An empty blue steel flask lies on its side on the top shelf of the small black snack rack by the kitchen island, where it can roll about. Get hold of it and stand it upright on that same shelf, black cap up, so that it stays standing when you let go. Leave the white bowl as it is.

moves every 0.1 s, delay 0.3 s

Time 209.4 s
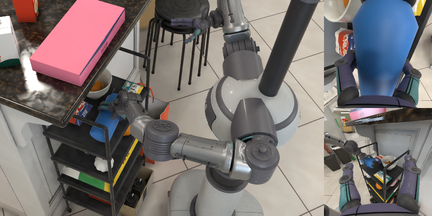C553 R526722495411507455455500589083t500450596i508549597m492549597e552667500 L471770446462583541585549481061t500540596i508469597m492469596e510713382

L501490503518497499500
L501491504518497499500
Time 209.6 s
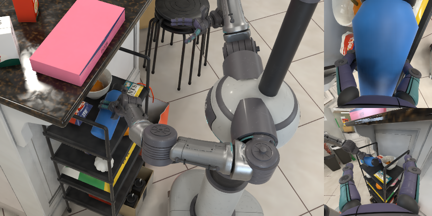C553 R526722495411507455455500589083t500450596i508549597m492549597e552667500 L471767447461577551586551490061t500540596i508469597m492469596e509713378

L501493503518496498500
L501494502518496498500
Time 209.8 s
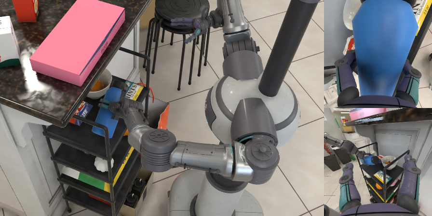C553 R526722495411507455455500589083t500450596i508549597m492549597e552667500 L472765448460570560586551498061t500540596i508469597m492469596e509714375

L501494502518495498500
L500495502517495498500
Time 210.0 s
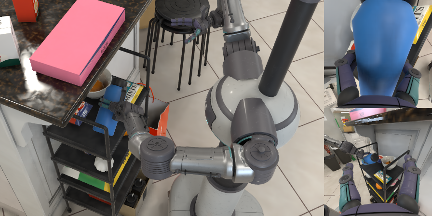C553 R526722495411507455455500589083t500450596i508549597m492549597e552667500 L472763449459561568586550507061t500540596i508469597m492469596e509717371

L500497502517495498500
L501498502517495498500
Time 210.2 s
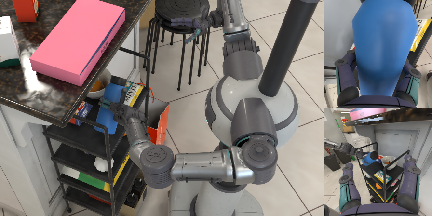C553 R526722495411507455455500589083t500450596i508549597m492549597e552667500 L472762449458553574587547516061t500540596i508469597m492469596e510723368

L501499502517494497500
L500500502517494496500e522535505
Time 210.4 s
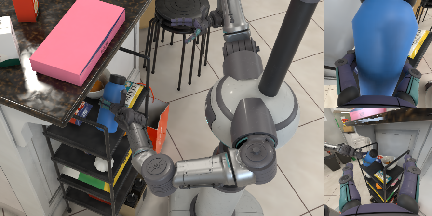C553 R526722495411507455455500589083t500450596i508549597m492549597e552667500 L472760450456543578587542525061t500540596i508469597m492469597e512729366

L500501502517494496500
L501502501517494496500
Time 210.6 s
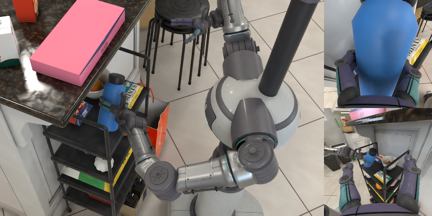C553 R526722495411507455455500589083t500450596i508549597m492549597e552667500 L472760450454534582587537534061t500540596i508469597m492469597e515736366

L501503501516493496500
L501503501516494495500
